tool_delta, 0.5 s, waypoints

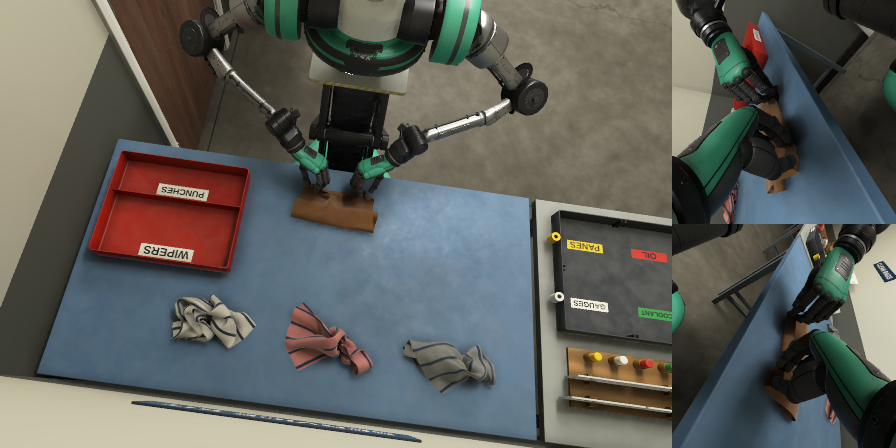R 15 1231 602, -5 91 -42, 97 -5 -22, 14, tips 15 34 123, 21 62 125, 4 63 125, -13 63 122, -28 65 109. L 174 1230 587, -5 90 -43, 100 3 -5, 20, tips 15 -30 125, 21 -64 125, 4 -64 125, -13 -64 122, -28 -65 109. Base. Camera 2083, 6 93 36, 100 -7 0

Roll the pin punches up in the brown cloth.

R498487485500508500519t500487501i500510500m500510500r500509500l501509500 L497514484499509500516t500510500i500490500m500490500r500490500l500489500 B500500500
